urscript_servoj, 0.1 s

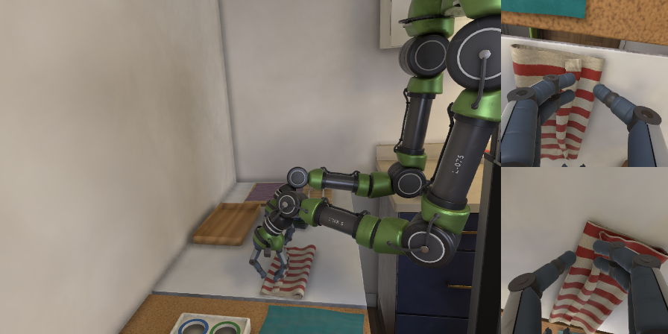R joints -3 0 99 16 -59 157, 538 -172 51, 4 2 -100, -92 -38 -5, 21, tips 0 -19 145, 12 19 146, -12 19 146. L joints -26 5 93 -21 -61 -149, 537 37 52, 4 0 -100, 100 2 4, 21, tips 0 19 145, 12 -19 146, -12 -19 146. Torso joints 687. Base. Camera 355 928 644, 22 -94 -27, -97 -21 -9
servoj([-0.0446, -0.0009, 1.7332, 0.2752, -1.0334, 2.7423]) # right
rq_move(214) # right
set_thumb([0.000, -0.019, 0.145]) # right
set_index([0.012, 0.019, 0.146]) # right
set_middle([-0.012, 0.019, 0.146]) # right
servoj([-0.4595, 0.0954, 1.6243, -0.3638, -1.0632, -2.5939]) # left
rq_move(212) # left
set_thumb([0.000, 0.019, 0.145]) # left
set_index([0.012, -0.019, 0.146]) # left
set_middle([-0.012, -0.019, 0.146]) # left
set_torso([0.687])
set_base([0.000, 0.000, 0.0000])

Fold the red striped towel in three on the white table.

servoj([-0.0897, -0.0334, 1.7710, 0.2437, -1.0354, 2.7879]) # right
rq_move(210) # right
set_thumb([0.000, -0.020, 0.146]) # right
set_index([0.012, 0.019, 0.147]) # right
set_middle([-0.012, 0.019, 0.147]) # right
servoj([-0.4579, 0.0686, 1.6566, -0.3311, -1.0630, -2.6366]) # left
rq_move(210) # left
set_thumb([0.000, 0.021, 0.145]) # left
set_index([0.012, -0.019, 0.147]) # left
set_middle([-0.012, -0.019, 0.147]) # left
set_base([0.000, 0.000, 0.0001])
